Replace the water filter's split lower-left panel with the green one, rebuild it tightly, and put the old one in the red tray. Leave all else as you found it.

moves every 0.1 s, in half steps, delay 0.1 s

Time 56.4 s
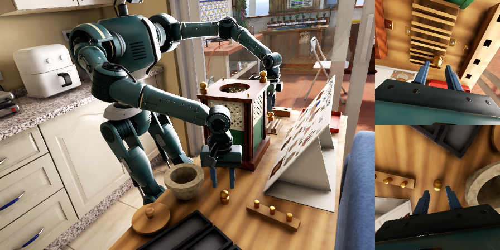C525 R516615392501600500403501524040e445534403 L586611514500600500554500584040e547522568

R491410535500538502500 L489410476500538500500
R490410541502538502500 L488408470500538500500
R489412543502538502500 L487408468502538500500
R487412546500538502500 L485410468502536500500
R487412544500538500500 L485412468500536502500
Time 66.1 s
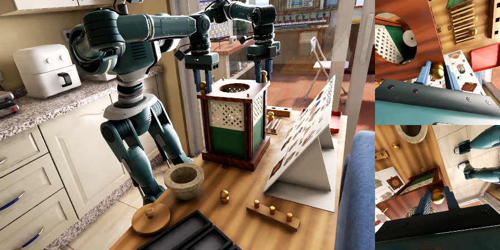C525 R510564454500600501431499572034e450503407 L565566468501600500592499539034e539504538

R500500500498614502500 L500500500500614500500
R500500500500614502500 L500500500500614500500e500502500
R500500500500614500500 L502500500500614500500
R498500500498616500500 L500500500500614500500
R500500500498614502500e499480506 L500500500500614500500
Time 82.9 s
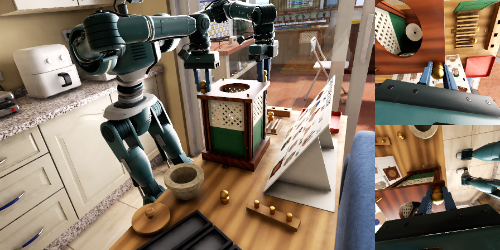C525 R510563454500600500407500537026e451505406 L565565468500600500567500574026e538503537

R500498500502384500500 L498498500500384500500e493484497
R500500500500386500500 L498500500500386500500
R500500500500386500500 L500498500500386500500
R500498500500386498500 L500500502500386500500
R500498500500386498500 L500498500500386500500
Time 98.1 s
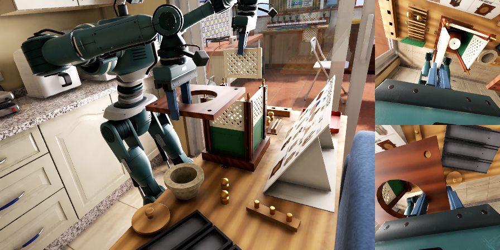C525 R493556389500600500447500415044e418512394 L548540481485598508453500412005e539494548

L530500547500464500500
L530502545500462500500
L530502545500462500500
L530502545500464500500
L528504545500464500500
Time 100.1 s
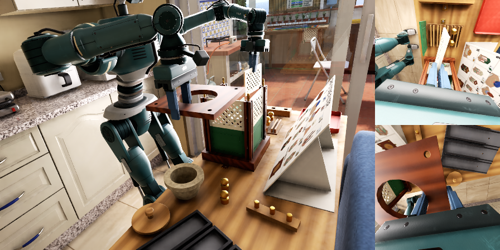C525 R493556389500600500447500415044e418512394 L565572513489599486579500438005e543505589

L504580511500476500500
L501586506500488500500
L500590502e506532491
L500586500e507530484
L500568500e505526487
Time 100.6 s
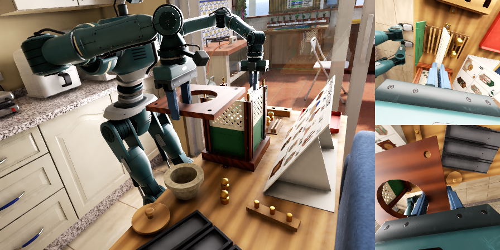C525 R493556389500600500447500415044e418512394 L566594515491599486585500448005e545514588

L500546500e504518489
L500524500
hold
L500500500
L500498500498498500500
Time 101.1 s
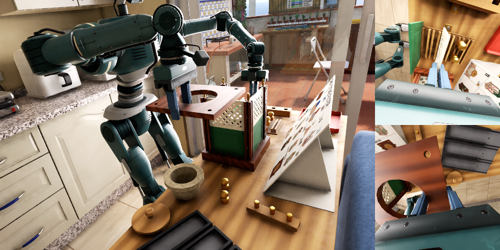C525 R493556389500600500447500415044e418512394 L566601515491599486585500448005e545516586

hold
L500498500500500500500
L500500500
L500502500
L498510500
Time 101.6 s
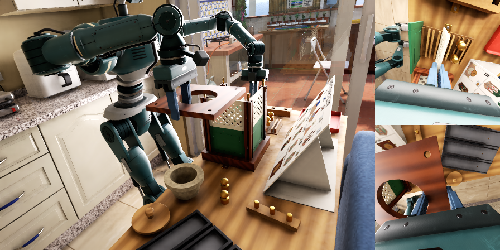C525 R493556389500600500447500415044e418512394 L566600515491598485585500448005e545516587

L496520501
L496526501
L498526498
L500526498
L500526500
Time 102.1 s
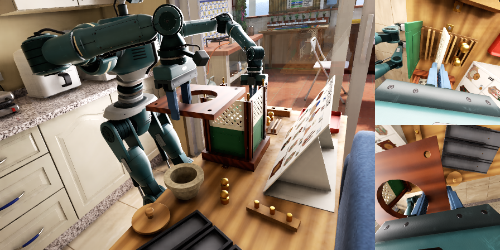C525 R493556389500600500447500415044e418512394 L565606515491598485585500448005e545519586

L500524502
L500520500500500500517
L500512500
hold
hold
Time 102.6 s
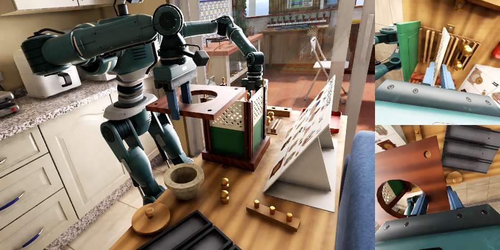C525 R493556389500600500447500415044e418512394 L565611515491598485585500448021e546521584

hold
hold
L500490500500506500500
L500476500500512500500
L500458500500522500500
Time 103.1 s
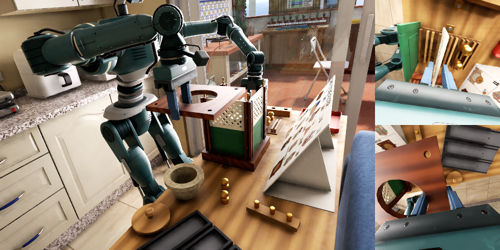C525 R493556389500600500447500415044e418512394 L565610515491599486584500446022e546521584

L498442500500530500500
L498436498500534500500
L497434495500536500503
L495438485500538500500
L490440473500538500500e503470473
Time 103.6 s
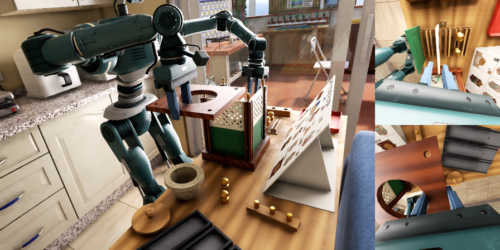C525 R493556389500600500447500415044e418512394 L565594514487598488565500424025e545516586

L489446466502536500500
L488448462500536500500
L485456456500536502500
L480464455500536500500
R500498500 L473474450500536500500
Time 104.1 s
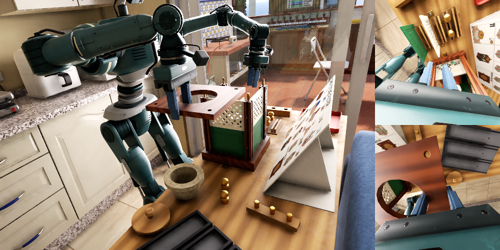C525 R493556389500600500447500415044e418512394 L562581504483598494536500407025e546510577

L469482449500538500500
L467490448500536500500
L464496444500536500500
L463498442500536500500
L462498445500536500500
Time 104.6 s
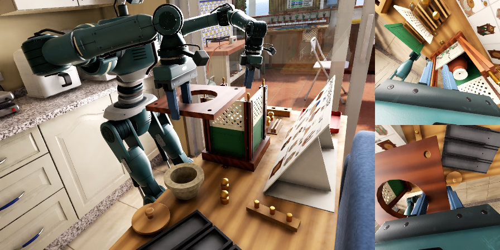C525 R493556389500600500447500415044e418512394 L553577488482598500500500400025e546510559

L467504452500536500500
L473516459500538500500
L482534473500538500500e491516459
L489548486498536500500e494518473
L497560496498534500500
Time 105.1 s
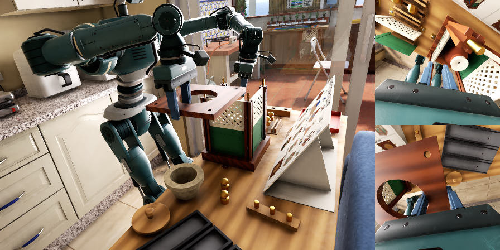C525 R493556389500600500447500415044e418512394 L547584479483598506466500406025e544513547

L500560498498532500500
L500548500500526500500
L500532500500518498500
L500514502500508498500
L500504502
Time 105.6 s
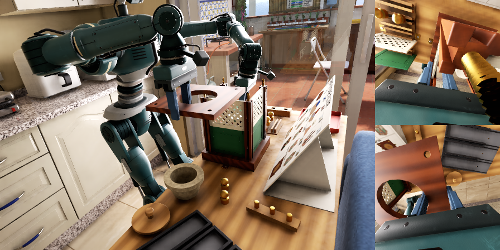C525 R493556389500600500447500415044e418512394 L547594479485598509448500414025e543518544

hold
L500500500
L500502500500500500497
L500508500
L500518500
L498530500
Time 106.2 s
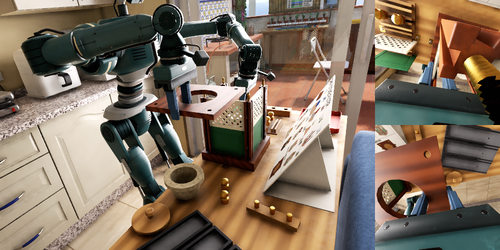C525 R493556389500600500447500415044e418512394 L547596479485598509448500415022e543520544

L498538502
L500536502
L500526502
L500512500
hold
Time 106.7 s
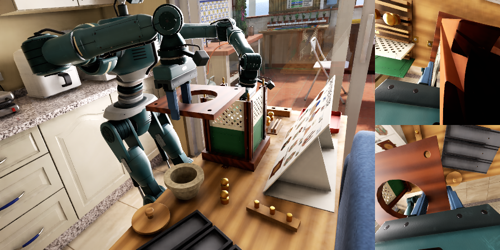C525 R493556389500600500447500415044e418512394 L547603479485598509448500415022e542524543

hold
L500500500500500500478
hold
hold
hold
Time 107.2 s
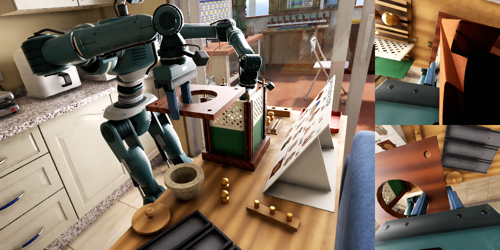C525 R493556389500600500447500415044e418512394 L547604479485598509448500415006e542524543

hold
hold
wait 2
L498482500
L498462500
L500430502
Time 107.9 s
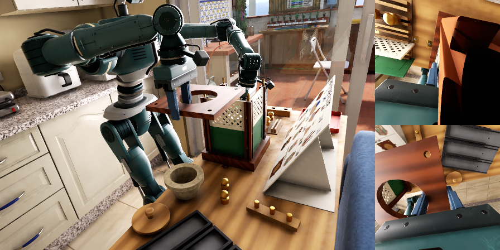C525 R493556389500600500447500415044e418512394 L547601479485598509448500415005e543523543

L500406502
L500392502
L500390502
L500390502e495442507
L498390500e491440506
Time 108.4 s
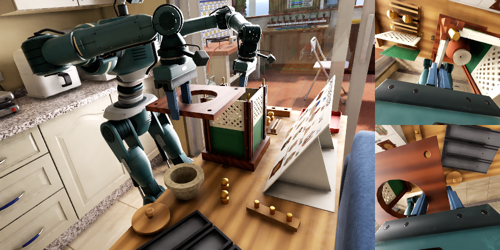C525 R493556389500600500447500415044e418512394 L547573479485599509448500414005e543508547

L498390500
L500390500
L500390500
L501396506500496500500
L513428522500484500500
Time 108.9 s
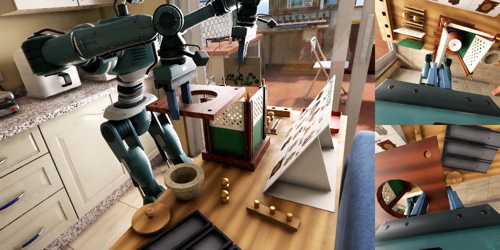C525 R493556389500600500447500415044e418512394 L547547479485598509448500414005e540498548

L524460538500470500500
L530488547500464502500
L533498548500462500500e509494551
L531502549502462500500e507494552
L531502549500462500500
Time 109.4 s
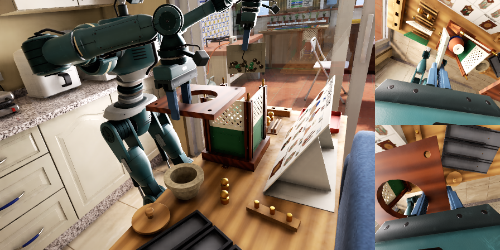C525 R493556389500600500447500415044e418512394 L553539490483598504475500403005e541493557

L530504547500462500500
L530506547500462500500
L524512544500462500500
L518520539500462500500
L511528534500462500500
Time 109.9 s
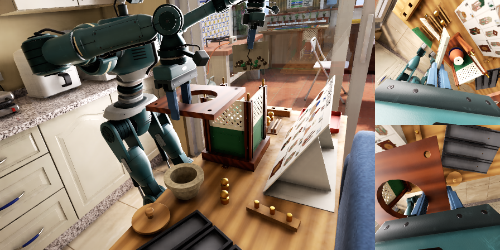C525 R493556389500600500447500415044e418512394 L560542503483598498513500401005e543494573

L507536531500462500500
L502544528500462500500
L497548525500462500500e498510539
L495550524500462500500
L494550522500462500500
